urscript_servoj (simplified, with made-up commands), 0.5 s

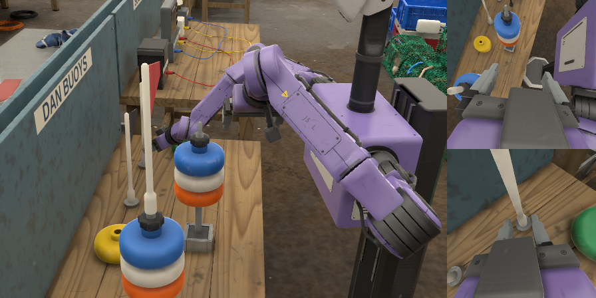R joints 110 64 26 90 -145 -47 130, 579 -568 89, 62 -50 -61, -63 -78 0, 42. L joints 141 66 83 110 3 -106 0, 353 161 546, -2 -63 -78, -100 3 0, 94. Torso joints 667. Base. Camera 541 1134 1027, -12 -87 -48, -99 12 3
right: servoj([1.9270, 1.1197, 0.4601, 1.5667, -2.5314, -0.8286, 2.2648])
right: rq_move(140)
left: servoj([2.4588, 1.1601, 1.4516, 1.9209, 0.0498, -1.8523, -0.0060])
left: rq_move(0)
set_torso([0.667])
set_base([0.000, 0.000, 0.0000])

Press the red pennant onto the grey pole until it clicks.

right: servoj([1.8388, 1.0278, 0.4778, 1.3965, -2.5147, -0.7033, 2.2497])
